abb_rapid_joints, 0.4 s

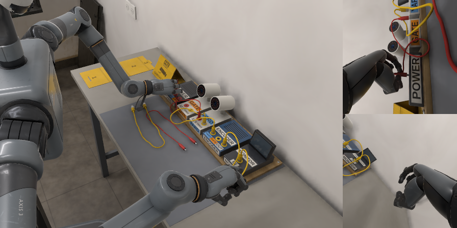R joints -16 81 -8 125 -3 -25 61, 560 -339 209, 57 -13 -81, 79 35 50, 13, tips 17 26 108, 26 66 109, 6 44 75, -13 40 67. L joints 47 76 -98 101 -50 -60 92, 590 330 68, 71 54 -46, -70 59 -40, 0, tips 13 -36 107, 25 -54 110, 6 -45 63, -14 -43 56. Torso joints 726. Base. Camera 251 -788 927, 21 73 -65, 97 -26 1
T_ROB_R: MoveAbsJ [-16.4,81.1,-7.8,125.2,-3.2,-25.3,61.2], vmax, fine, tool0;
T_ROB_R: g_MoveTo 12.5;
T_ROB_R: Set_thumb [17.2,26.1,107.7];
T_ROB_R: Set_index [25.7,66.1,108.5];
T_ROB_R: Set_middle [5.6,44.2,75.2];
T_ROB_R: Set_ring [-13.1,39.9,66.5];
T_ROB_L: MoveAbsJ [46.5,76.3,-97.9,101.4,-50.0,-60.3,92.3], vmax, fine, tool0;
T_ROB_L: g_MoveTo 0.0;
T_ROB_L: Set_thumb [13.2,-36.3,107.4];
T_ROB_L: Set_index [24.5,-53.8,109.9];
T_ROB_L: Set_middle [5.6,-45.2,63.1];
T_ROB_L: Set_ring [-13.6,-42.8,56.4];
Set_torso [725.7];
Set_base [0.0,0.0,0.0];

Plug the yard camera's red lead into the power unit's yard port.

T_ROB_R: MoveAbsJ [-16.1,81.3,-8.0,125.4,-3.2,-25.6,61.2], vmax, fine, tool0;
T_ROB_R: g_MoveTo 12.8;
T_ROB_R: Set_thumb [17.1,26.1,107.7];
T_ROB_R: Set_index [25.7,66.7,108.6];
T_ROB_R: Set_middle [5.6,44.2,75.3];
T_ROB_R: Set_ring [-13.0,39.7,67.1];
T_ROB_L: MoveAbsJ [45.3,75.6,-98.3,99.7,-51.3,-60.4,93.8], vmax, fine, tool0;
T_ROB_L: Set_thumb [21.4,-59.5,92.6];
T_ROB_L: Set_index [22.5,-30.1,90.6];
T_ROB_L: Set_middle [5.6,-44.7,63.3];
T_ROB_L: Set_ring [-13.5,-42.7,56.3];
